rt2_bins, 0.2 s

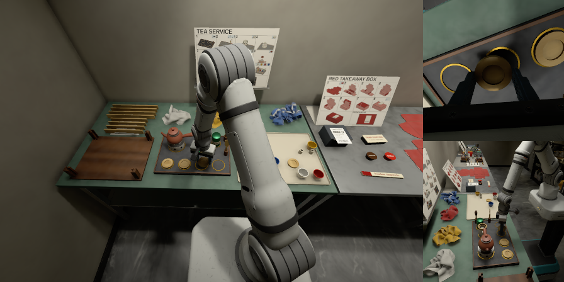R 472 202 64, -1 -1 -100, 26 96 -1, 56. Base. Camera 0 152 806, 63 1 -78, 2 -100 0

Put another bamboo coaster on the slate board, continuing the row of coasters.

0 129 137 119 128 128 126 148 128 128 128
